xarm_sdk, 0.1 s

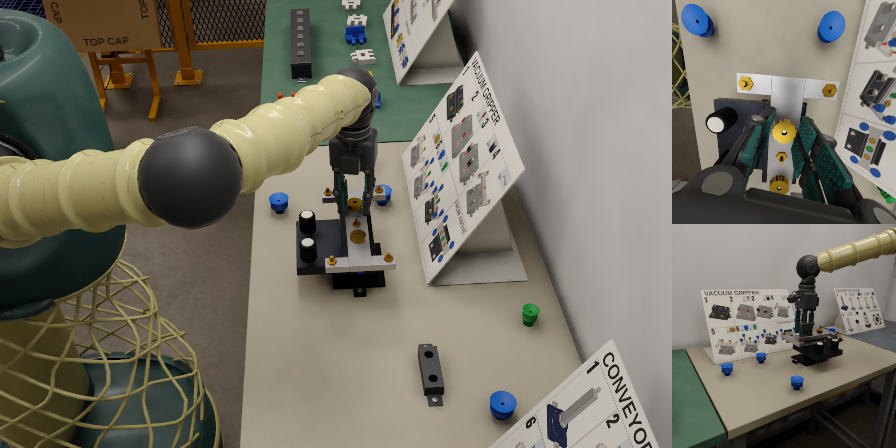R 657 7 134, 0 0 -100, 100 -9 0, 33. Camera 728 -1095 1017, -7 76 -65, 100 7 -3
arm.set_servo_cartesian([656.6, 7.2, 134.3, 179.9, -0.1, 84.6])
arm.set_gripper_position(249)

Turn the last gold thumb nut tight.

arm.set_servo_cartesian([656.0, 7.6, 133.1, 179.9, -0.1, 111.1])
